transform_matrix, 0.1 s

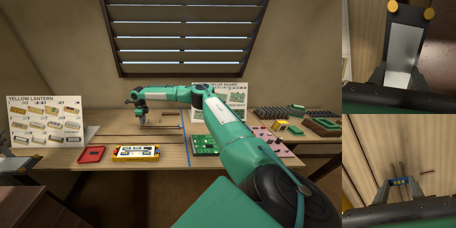R 738 -279 60, 0 -1 -100, 77 -64 0, 43. L 751 327 127, 0 -1 -100, -81 59 -1, 57. Base. Camera 127 -53 548, 66 -50 -56, -61 -80 0
right matrix: 0.643 0.766 -0.004 0.738 0.766 -0.643 -0.006 -0.279 -0.007 0.000 -1.000 0.060; gripper: 0.043
left matrix: -0.587 -0.809 0.003 0.751 -0.809 0.587 -0.005 0.327 0.002 -0.006 -1.000 0.127; gripper: 0.057
base: 0.000 0.000 0.000

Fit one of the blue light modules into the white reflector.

right matrix: 0.663 0.749 -0.005 0.735 0.749 -0.663 -0.006 -0.277 -0.008 0.000 -1.000 0.062; gripper: 0.039
left matrix: -0.588 -0.809 0.004 0.750 -0.809 0.587 -0.004 0.327 0.001 -0.005 -1.000 0.128; gripper: 0.052
